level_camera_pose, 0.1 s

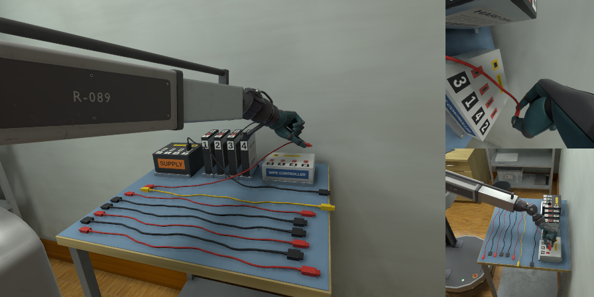R 225 266 793, 69 68 -24, 33 0 94, 0, tips 14 36 122, 16 63 122, 7 32 76, -8 28 68, -16 30 59. Base. Camera 386, -3 31 95, 100 9 0
R556567448569568476533500594000t500500500i500500500m500500500r500500500l500500500 B500500500

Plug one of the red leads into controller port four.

R555566448558579479534500594000t501508498i501493499m500500497r500500498l500501500
